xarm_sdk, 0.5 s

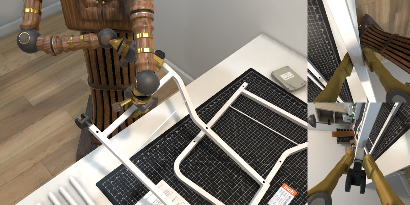R 360 235 993, 25 91 -33, -22 -28 -93, 19. L 558 155 966, -27 -25 -93, -55 -75 36, 17. Camera 1299 251 1878, -65 -2 -76, -5 100 1
right.set_servo_cartesian([359.9, 235.1, 993.0, -109.6, 7.4, -18.1])
right.set_gripper_position(158)
left.set_servo_cartesian([558.0, 155.4, 965.6, 158.7, 3.4, -37.8])
left.set_gripper_position(146)

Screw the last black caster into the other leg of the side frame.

right.set_servo_cartesian([357.0, 244.1, 1007.7, -141.3, -38.7, 14.3])
right.set_gripper_position(157)
left.set_servo_cartesian([556.8, 156.0, 966.5, 158.5, 3.6, -37.8])
left.set_gripper_position(2)
